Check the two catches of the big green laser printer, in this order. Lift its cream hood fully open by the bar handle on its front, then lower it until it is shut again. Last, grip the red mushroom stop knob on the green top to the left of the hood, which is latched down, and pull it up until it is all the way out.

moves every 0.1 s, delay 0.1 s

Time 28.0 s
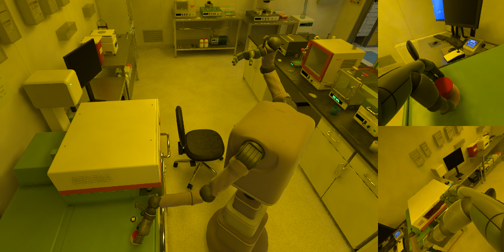C541 R575625529447542427428522566083t517489604i526592607m507592607e635661589 L436799372453588496492500600053t517496606i526427607m507427607e530759411

Lt500497500i500505500m500505500
Lt500497500i500505500m500505500
Lt500497500i500505500m500505500
Lt500496500i500505500m500505500
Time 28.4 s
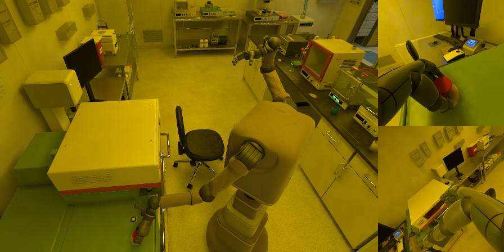C541 R575625529447542427428522566083t517489604i526592607m507592607e635661589 L435799372453588496492500600044t517493606i526433607m507433607e529758411

Li500500499m500506500
L501498501t500496500i500499500m500506500
Lt500495500
hold
Lt500495500m500506500
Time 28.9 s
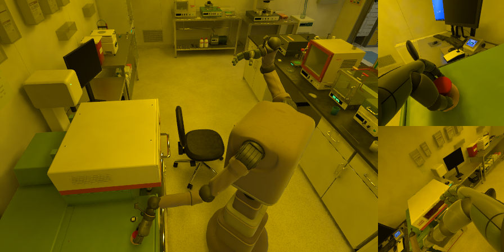C541 R575625529447542427428522566083t517489604i526592607m507592607e635661589 L435799372453588496492500600037t517487606i526435607m507435607e529758411

Lt500495499
Lt500498499m500507499
Lt500501500
Lt500501500
hold
Lt501493499i500506498m500504499
Lt502480496i500515496m500509498
Lt503469490i500523491m500513496
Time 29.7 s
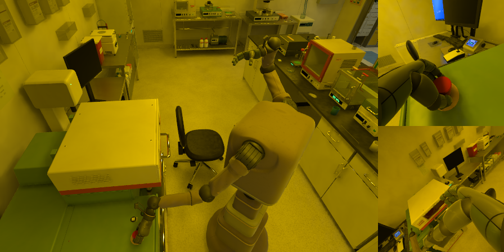C541 R575625529447542427428522566083t517489604i526592607m507592607e635661589 L435800372453588496492500600032t517483605i526436607m507436607e529758411

Lt503468489i500525490m500514496
Lt504468488i500525489m500515495
Lt504469489
L502494500
L502492500
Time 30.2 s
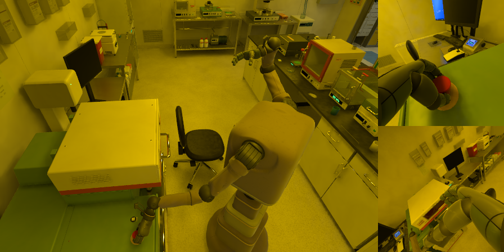C541 R575625529447542427428522566083t517489604i526592607m507592607e635661589 L435800372453588496492500600028t516481605i526437607m507437607e529758411

L502489500
L503486500
L503483500
L503481500
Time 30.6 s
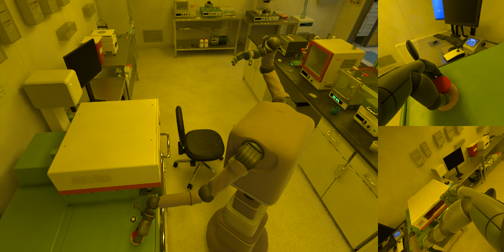C541 R574625529447542427428522566083t517489604i526592607m507592607e636661589 L435798372454589497492500600027t515481605i526437607m507437607e529758411

hold
hold
hold
L503489500t503484496i500513496m500507498
L503491500t500499500i500501500m500501500
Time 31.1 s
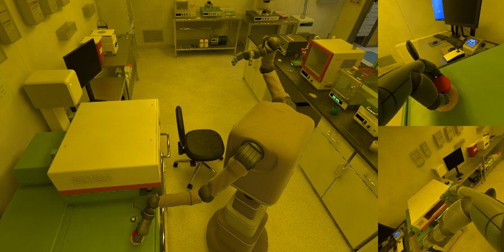C541 R574625529447542427428522566083t517489604i526592607m507592607e636661589 L435798372454589497492500600027t514481605i526437607m507437607e529758411

Lt500502500i500498500m500498500
L503492500t500504500i500496500m500496500
Lt501511500i500491499m500492499
L503496499t503524499i500478498m500481499
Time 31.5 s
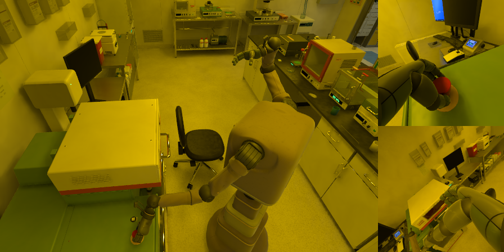C541 R575625529447542427428522566083t517489604i526592607m507592607e636661589 L435796372453588496493500600037t514485605i526432607m507432607e529758411

L504494499t503524499i500475497
L507489500t502514500i500486500
L511480501t501503500i500497500m500497500
L516472501
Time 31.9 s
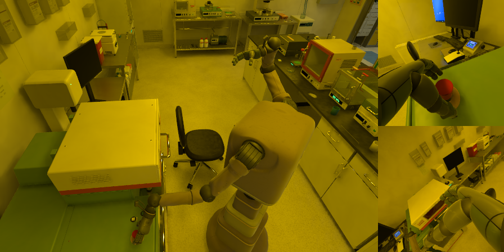C541 R575626529447542427428522566083t517489604i526592607m507592607e635661589 L437793372453588496492500600079t517508605i526413606m507413606e531760411

L519467502e509507508
L520465502e507506511
L518468501e504504507
L515473500
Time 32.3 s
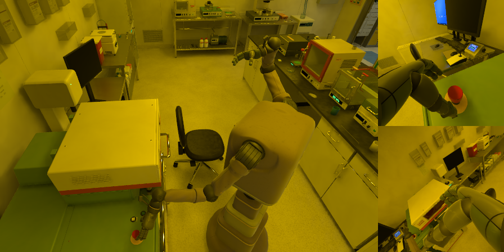C541 R575625529447542427428522566083t517489604i526592607m507592607e635661589 L443781373453588496493500600075t517505605i526414606m507414606e534762414

L511481500
L507487500
L504493500
hold
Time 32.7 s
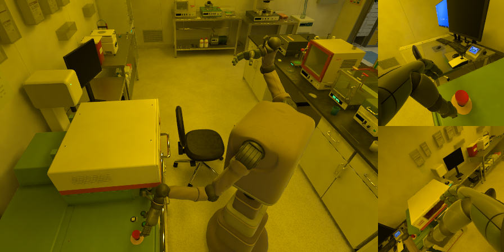C541 R575625529447542427428522566083t517489604i526592607m507592607e635661589 L448772373453588496492500600075t517505605i526414606m507414606e536763415

hold
hold
hold
hold
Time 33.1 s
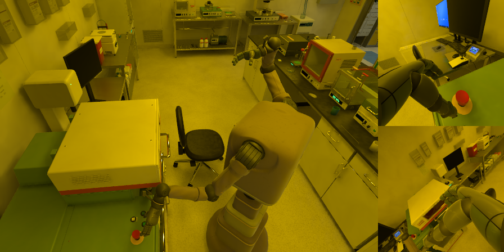C541 R575625529447542427428522566083t517489604i526592607m507592607e635661589 L448772373453588496492500600075t517505605i526414606m507414606e536763415

hold
hold
hold
hold
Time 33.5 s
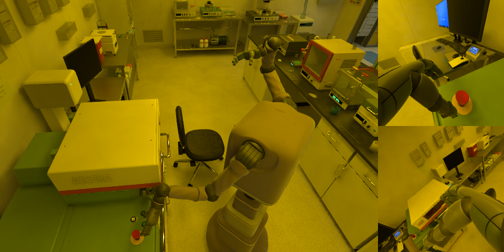C541 R575625529447542427428522566083t517489604i526592607m507592607e635661589 L448772373453588496492500600075t517505605i526414606m507414606e536763415

done
